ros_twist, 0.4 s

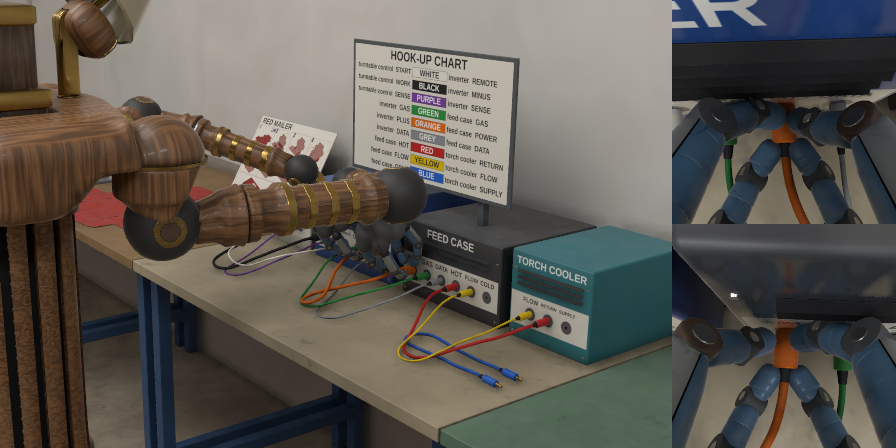R 868 63 82, 62 3 -79, -52 -73 -44, 26, tips 0 -23 179, 23 -3 178, -4 22 178, -20 3 178. L 866 231 82, 62 -2 -78, 53 -72 44, 17, tips 0 18 179, 18 6 178, -3 -20 177, -20 0 177. Base. Camera -654 -1708 821, 58 77 -26, 80 -60 1

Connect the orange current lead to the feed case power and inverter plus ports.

right_twist: {linear: {x: -0.046, y: 0.001, z: -0.029}, angular: {x: 0.00, y: -0.19, z: -0.02}}
right_gripper: {position: 0.004}
right_thumb: {thumb_x: 0.000, thumb_y: 0.000, thumb_z: 0.000}
right_index: {index_x: -0.003, index_y: 0.009, index_z: 0.000}
right_middle: {middle_x: 0.000, middle_y: 0.000, middle_z: 0.000}
right_ring: {ring_x: 0.000, ring_y: 0.000, ring_z: 0.000}
left_twist: {linear: {x: -0.028, y: -0.001, z: -0.021}, angular: {x: 0.00, y: -0.01, z: -0.01}}
left_gripper: {position: 0.002}
left_thumb: {thumb_x: 0.000, thumb_y: 0.005, thumb_z: -0.002}
left_index: {index_x: 0.008, index_y: -0.016, index_z: 0.002}
left_middle: {middle_x: 0.000, middle_y: 0.000, middle_z: 0.000}
left_ring: {ring_x: 0.000, ring_y: 0.000, ring_z: 0.000}
cmd_vel: {linear: {x: 0.004, y: 0.000}, angular: {z: -0.001}}
